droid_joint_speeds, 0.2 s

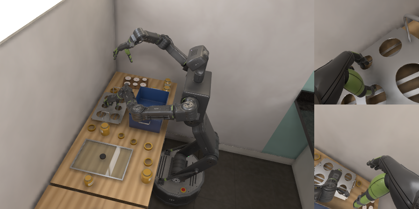R joints 117 18 -75 74 -103 98 -126, 546 -57 455, 0 0 -100, 100 0 0, 96, tips 15 -12 123, 21 106 124, 4 106 125, -13 107 122, -28 104 102. L joints 75 8 -92 68 36 -69 79, 624 -5 45, 8 1 -100, -99 -10 -8, 60, tips 15 -11 124, 23 -87 126, 6 -86 125, -10 -40 66, -21 -39 59. Torso joints 469. Base. Camera 101 1281 1348, 10 -73 -68, -97 -21 9

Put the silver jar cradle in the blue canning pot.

[0.00, 0.00, 0.00, 0.00, 0.00, 0.00, 0.00, 0.00, 0.000, 0.000, 0.000, 0.000, 0.000, 0.000, 0.000, 0.000, 0.000, 0.000, 0.000, 0.000, 0.000, 0.000, 0.000, -0.10, -0.04, -0.03, -0.12, -0.08, 0.11, 0.02, 0.30, 0.000, 0.000, 0.000, 0.000, 0.000, 0.000, -0.005, 0.001, -0.001, 0.000, 0.000, 0.000, 0.000, 0.000, 0.000, -0.001, 0.000, 0.000, 0.00]
